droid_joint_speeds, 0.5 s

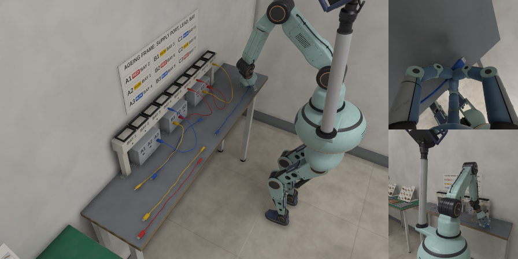R joints -3 36 121 113 -36 35, 392 -112 29, 2 -53 -85, -86 -44 26, 1, tips 0 -9 132, 5 3 130, -8 6 132. Torso joints 278. Base. Camera -125 1416 1178, 37 -62 -69, -86 -51 0

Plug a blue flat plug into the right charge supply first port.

[-0.19, -0.38, 0.30, 0.09, -0.08, -0.09, 1.00, 0.000, 0.007, -0.004, -0.007, -0.004, -0.005, 0.006, -0.004, -0.006, 0.000, 0.000, 0.000, 0.000]
